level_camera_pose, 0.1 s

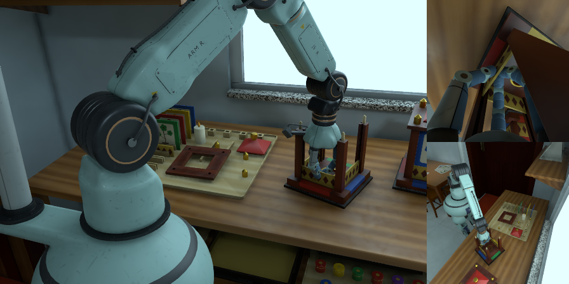R 251 592 968, -1 100 1, 66 0 75, 3, tips 0 -11 147, 7 5 146, -6 5 146. Base. Camera 660, -3 45 89, 100 6 0
R563648492499600501566500575003t500500500i500500500m500500500 B500500500

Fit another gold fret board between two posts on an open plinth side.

R563648492499600501566500575010t500495500i504502500m496502500
